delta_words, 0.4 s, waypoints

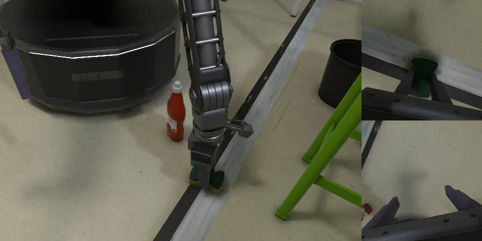R -327 308 386, 0 100 0, -97 0 -24, 110. L 96 581 422, 9 100 -3, -37 1 -93, 37. Camera 603, 3 68 74, 100 -5 0

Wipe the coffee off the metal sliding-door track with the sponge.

R right 0 L left 24 down 1 near 41 tipaway 0 close 2
